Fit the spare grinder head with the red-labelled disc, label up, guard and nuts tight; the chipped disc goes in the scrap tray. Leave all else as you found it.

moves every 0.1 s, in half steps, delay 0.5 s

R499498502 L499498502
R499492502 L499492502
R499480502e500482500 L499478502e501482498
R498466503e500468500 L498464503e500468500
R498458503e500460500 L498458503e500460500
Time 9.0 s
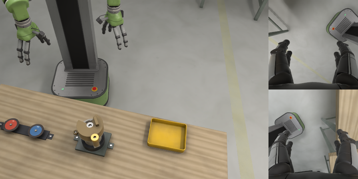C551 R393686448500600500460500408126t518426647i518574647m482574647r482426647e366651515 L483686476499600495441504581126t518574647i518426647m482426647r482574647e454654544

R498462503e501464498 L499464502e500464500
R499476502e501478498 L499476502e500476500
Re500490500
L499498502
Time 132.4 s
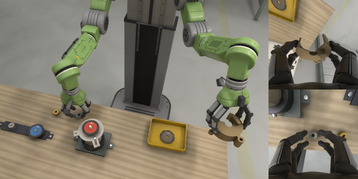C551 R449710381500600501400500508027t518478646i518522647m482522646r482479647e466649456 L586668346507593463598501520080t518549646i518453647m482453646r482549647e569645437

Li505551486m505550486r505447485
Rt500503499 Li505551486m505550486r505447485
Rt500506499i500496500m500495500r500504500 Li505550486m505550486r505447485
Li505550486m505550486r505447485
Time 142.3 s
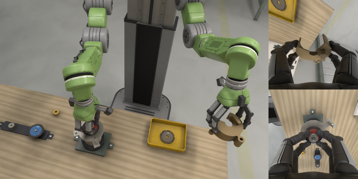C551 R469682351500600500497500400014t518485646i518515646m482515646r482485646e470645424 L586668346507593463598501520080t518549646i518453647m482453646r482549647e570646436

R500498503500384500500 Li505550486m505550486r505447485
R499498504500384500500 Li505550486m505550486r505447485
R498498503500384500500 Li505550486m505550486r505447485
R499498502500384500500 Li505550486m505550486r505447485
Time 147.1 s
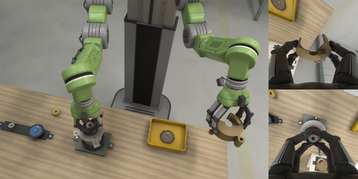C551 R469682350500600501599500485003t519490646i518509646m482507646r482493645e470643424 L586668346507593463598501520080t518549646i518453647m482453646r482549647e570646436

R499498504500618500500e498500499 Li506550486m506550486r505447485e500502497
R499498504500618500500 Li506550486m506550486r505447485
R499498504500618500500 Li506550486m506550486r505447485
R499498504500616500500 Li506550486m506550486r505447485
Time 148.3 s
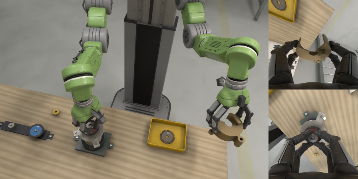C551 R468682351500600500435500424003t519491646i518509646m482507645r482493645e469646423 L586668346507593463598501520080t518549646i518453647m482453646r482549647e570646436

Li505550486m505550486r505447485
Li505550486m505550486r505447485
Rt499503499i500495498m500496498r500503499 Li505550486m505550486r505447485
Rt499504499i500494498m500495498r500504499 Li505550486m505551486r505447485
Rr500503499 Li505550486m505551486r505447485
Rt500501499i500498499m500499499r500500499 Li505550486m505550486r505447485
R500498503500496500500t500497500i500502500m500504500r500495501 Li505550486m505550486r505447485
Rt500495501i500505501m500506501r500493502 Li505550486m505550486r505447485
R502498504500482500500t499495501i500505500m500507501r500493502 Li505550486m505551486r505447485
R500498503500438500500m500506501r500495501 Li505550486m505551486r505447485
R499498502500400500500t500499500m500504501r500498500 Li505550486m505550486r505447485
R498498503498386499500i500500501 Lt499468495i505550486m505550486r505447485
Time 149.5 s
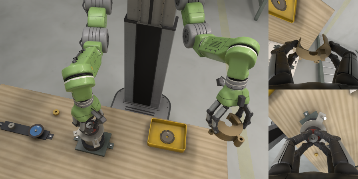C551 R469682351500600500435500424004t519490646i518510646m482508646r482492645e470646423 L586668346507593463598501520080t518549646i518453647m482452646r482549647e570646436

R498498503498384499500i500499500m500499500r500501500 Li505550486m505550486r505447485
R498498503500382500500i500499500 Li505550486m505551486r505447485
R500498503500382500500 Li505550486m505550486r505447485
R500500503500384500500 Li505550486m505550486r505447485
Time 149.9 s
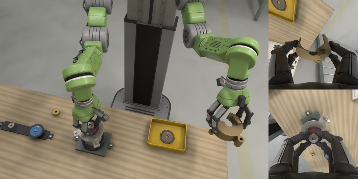C551 R469682351500600500463500407014t518485647i518515646m482515647r482485647e470644424 L586668346507593463598501520080t518549646i518453647m482452646r482549647e570646436

R499498502500384500500 Li505550486m505550486r505447485
R498498503500382500500 Li505550486m505550486r505447485
R499498504500382500500 Li505550486m505550486r505447485
R499498504500384500500 Li505550486m505550486r505447485
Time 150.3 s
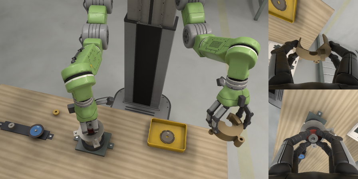C551 R469682351500600500547500412013t519485647i518514647m482515647r482486647e470641425 L586668346507593463598501520080t518549646i518453647m482452646r482549647e570646436

R500498503500384500500 Li505550486m505550486r505447485
R499498502498382499500 Li505550486m505550486r505447485
R499498502498382499500 Li505550486m505550486r505447485
R499498504500382500500 Li505550486m505550486r505447485
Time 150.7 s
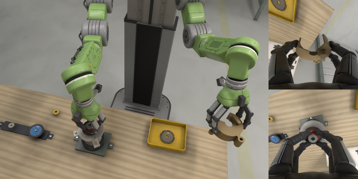C551 R469682351500600501598500480013t519485647i518514647m482515647r482486647e470638426 L586668346507593463598501520080t518549646i518453647m482452646r482549647e570646436

R499498504500384500500 Li505550486m505550486r505447485
R499498502500384500500 Li505550486m505550486r505447485
R499498502497382500500 Li505550486m505550486r504447485
R500498503498382499500 Li505550486m505550486r504447485
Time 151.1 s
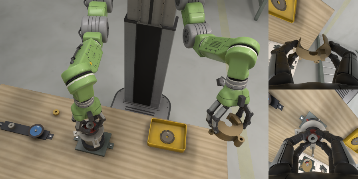C551 R469682351500600500578500563013t519485647i518514647m482515647r482486647e470634427 L586668346507593463598501520080t518549646i518453647m482452646r482549647e570646436

R499500504500384500500 Li504550486m504550486r504447485
R498498503500384500500 Li504550486m504550486r504447485
R498498503500382500500 Li504550486m504550486r504447485
R499498502498382499500e500492500 Li504550486m504550486r504447485
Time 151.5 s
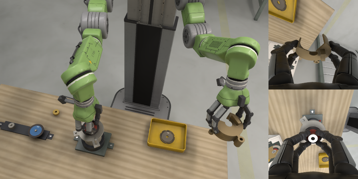C551 R469682351500600500490500599013t519485647i518514647m482515647r482486647e470630427 L586668346507593463598501520080t518549646i518453647m482452646r482549647e570646436

R500498503498384499500e500504500 Li504550486m504550486r504447485
R499498504500384500500 Li504550486m504550486r504447485
R499498504500396500500 Li504550486m504550486r504447485
R499498502500440500500 Li504550486m504550486r504447485
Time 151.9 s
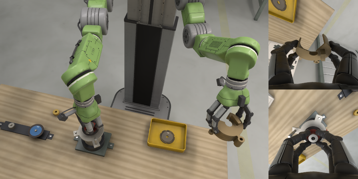C551 R469682351500600500423500564013t519485647i518514647m482515647r482486647e470626428 L586668346507593463598501520080t518549646i518453647m482452646r482549647e570646436

Re500504497 Li504550486m504550486r504447485
Li504550486m504550486r504447485
Li504550486m504550486r504447485
Rt500505500i500496500m500496500r500504500 Lt500468495i504550486m504550486r504447485
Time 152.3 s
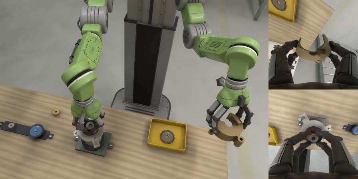C551 R469682351500600500401500484013t519485647i518514647m482515647r482486647e470625428 L586668346507593463598501520080t518549646i518453647m482452646r482549647e570647436

R499500504500502500500t500506500i500495500m500495500r500505500 Li504550486m504550486r504447485
R499500504500504500500t500506500i500495500m500495500r500505500 Li504550486m504550486r504447485
R499498502500504500500i500499500m500494500r500506500 Li504550486m504550486r504447485
R499498502500518500500t500502499i500498499m500498499r500501499 Li504550486m504550486r504447485
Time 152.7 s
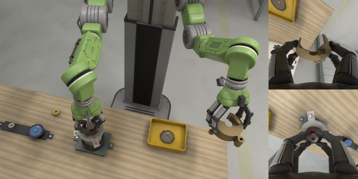C551 R469682351500600500405500467013t519485647i518514647m482515647r482486647e470625428 L586668346507593463598501520080t518549646i518453647m482452646r482549647e570647436

R498500503498562499500t500505498i500493497m500494497r500506497 Li504550486m504550486r504447485
R499500504498600499500 Li504550486m504550486r504447485
R500498503500614500500t500505498i500494498m500493497r500506498 Li504550486m504550486r504447485
R500498503500616500500t499505498i500493498r500506498 Li504550486m504550486r504447485
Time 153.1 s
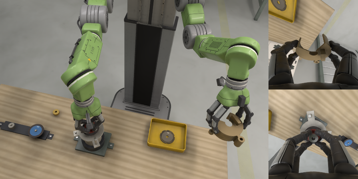C551 R469682351500600500405500469005t519490647i518511647m482511647r482490647e470625428 L586668346507593463598501520080t519549646i518453647m482453646r482549647e570647436

R499498504500618500500i500493497m500493497r500507497 Li504550486m504550486r504447485
R499498504500618500500t499505498 Li504550486m504550486r504447485
R500498503500618500500i500493497m500493497 Li504550486m504550486r504447485
R500498503500618500500 Li504550486m504550486r504447485
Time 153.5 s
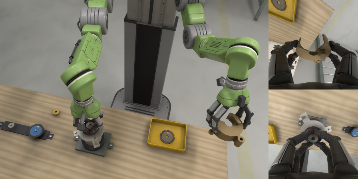C551 R469682351500600500402500521002t519492647i518509646m482509646r482492646e470629428 L586668346507593463598501520080t519549646i518453647m482453646r482549647e570647436

R499498504500618500500 Li504550486m504550486r504447485
R499498504500616500500 Li504550486m504550486r504447485
R500498503500618500500 Li504550486m504550486r504447485
R500498503500618500500 Li504550486m504550486r504447485
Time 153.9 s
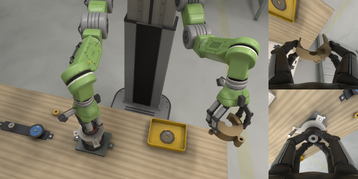C551 R469682351500600500454500589000t519492647i518508646m482508646r482493646e470634427 L586668346507593463598501520080t519549646i518453647m482453646r482549647e570647436

R499498504500618500500 Li504550486m504550486r504447485
R499498504500616500500 Li504550486m504550486r504447485
R500498503501616498500 Li504550486m504550486r504447485
R499498504501618498500 Li504550486m504550486r504447485
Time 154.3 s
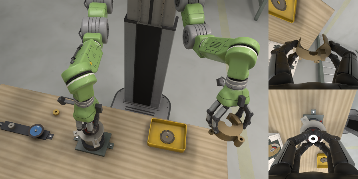C551 R469683351500600500539500592000t519492647i518508646m482508646r482492646e470638426 L586668346507593463598501520080t519549646i518453647m482453646r482549647e570647436

R499498504500618500500e498506496 Li504550486m504550486r504447485
R499498504500618500500 Li504550486m504550486r504447485
R499498504500618500500e500502497 Li504550486m504550486r504447485
R500498503500616500500e501498498 Li504550486m504550486r504447485
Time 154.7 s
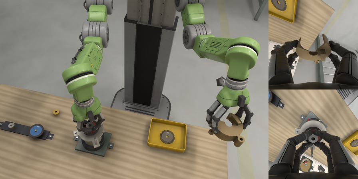C551 R469683351499600500596500529000t519492647i518508646m482508646r482492646e470642425 L586668346507593463598501520080t519549646i518453647m482453646r482549647e570647436

R500498503500616500500e500500500 Li504550486m504550486r504447485
R499498504500618500500e500502500 Li504550486m504550486r504447485
R499498504500618500500e500500500 Li504550486m504550486r504447485
R500498503499618502500e501500498 Li504550486m504550486r504447485
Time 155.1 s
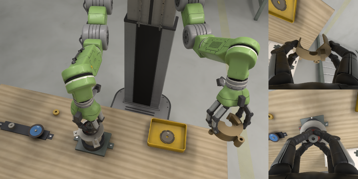C551 R469683351500600501583500444000t519492647i518508646m482508646r482492646e470643424 L586668346507593463598501520080t519549646i518453647m482453646r482549647e570647436

R500498503499618502500 Li504550486m504550486r504447485
R499498504498602499500 Li504550486m504550486r504447485
R500498503498558499500 Li504550486m504550486r504447485
R500498503500520500500 Li504550486m504550486r504447485
